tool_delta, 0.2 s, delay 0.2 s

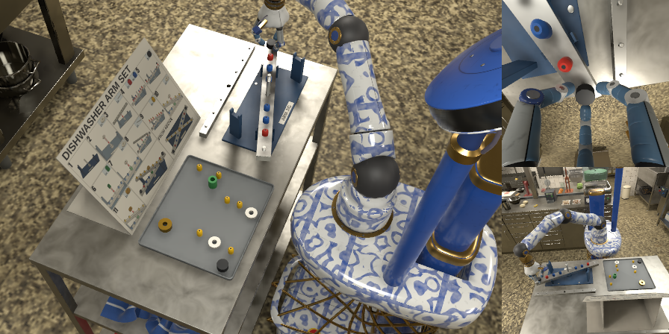R 100 1281 1338, 0 100 0, -45 0 89, 37, tips 0 -26 146, 23 13 147, -23 14 146. Base. Camera 1360, 2 83 56, 100 -3 0

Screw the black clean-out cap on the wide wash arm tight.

R500500500500500399501t500500500i500500500m500500500
